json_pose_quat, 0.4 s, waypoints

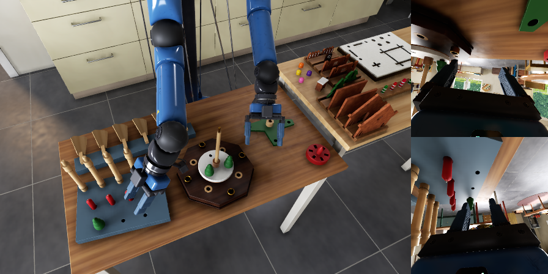R 397 -669 835, -11 -62 -78, 99 -17 0, 44. L 529 -252 805, 48 -60 -64, 77 63 -1, 94. Base. Camera 742 -764 1512, -41 45 -79, 74 67 -1
{"right": {"position": [0.397, -0.669, 0.835], "rotation": [0.215, 0.721, 0.608, -0.255], "gripper": 0.044}, "left": {"position": [0.529, -0.252, 0.805], "rotation": [0.381, 0.387, 0.819, -0.184], "gripper": 0.094}, "base": [0.000, 0.000, 0.000]}

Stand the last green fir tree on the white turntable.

{"right": {"position": [0.345, -0.733, 0.819], "rotation": [0.236, 0.676, 0.653, -0.245]}}
